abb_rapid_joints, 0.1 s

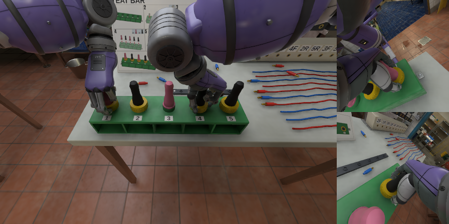R joints 149 20 -111 114 92 -105 156, 464 -96 889, 0 -1 -100, 36 -93 1, 37, tips 0 21 122, 25 74 125, 6 72 124, -10 43 56. L joints 134 36 -100 83 127 -111 -128, 468 177 889, -1 0 -100, 100 2 -1, 44, tips 17 -15 125, 24 -74 126, 7 -74 125, -11 -43 55. Torso joints 293. Base. Head 0 50. Camera 197 0 1170, 64 0 -77, 0 -100 0
T_ROB_R: MoveAbsJ [148.8,19.9,-111.3,113.6,91.7,-104.7,155.8], vmax, fine, tool0;
T_ROB_R: g_MoveTo 36.7;
T_ROB_R: Set_thumb [0.1,21.3,122.2];
T_ROB_R: Set_index [25.2,74.0,125.3];
T_ROB_R: Set_middle [6.0,72.1,124.3];
T_ROB_R: Set_ring [-9.8,43.2,55.9];
T_ROB_L: MoveAbsJ [134.2,35.9,-100.3,83.3,126.7,-111.0,-128.0], vmax, fine, tool0;
T_ROB_L: g_MoveTo 43.9;
T_ROB_L: Set_thumb [17.3,-15.3,124.6];
T_ROB_L: Set_index [24.4,-74.2,125.5];
T_ROB_L: Set_middle [6.5,-74.2,125.2];
T_ROB_L: Set_ring [-10.7,-43.3,55.4];
Set_torso [292.7];
Set_base [0.0,0.0,0.0];
Set_head [0.0,50.1];

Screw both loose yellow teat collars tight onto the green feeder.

T_ROB_R: MoveAbsJ [148.6,19.6,-111.0,112.4,91.9,-104.5,155.9], vmax, fine, tool0;
T_ROB_R: g_MoveTo 23.2;
T_ROB_R: Set_thumb [1.5,21.8,122.2];
T_ROB_R: Set_index [25.2,73.5,125.3];
T_ROB_R: Set_middle [6.1,72.1,124.3];
T_ROB_R: Set_ring [-9.8,42.8,55.8];
T_ROB_L: MoveAbsJ [135.9,35.8,-102.8,83.9,127.4,-109.6,-129.2], vmax, fine, tool0;
T_ROB_L: g_MoveTo 31.0;
T_ROB_L: Set_thumb [17.8,-16.2,124.6];
T_ROB_L: Set_ring [-10.3,-42.9,55.8];
Set_base [0.0,-0.1,0.0];
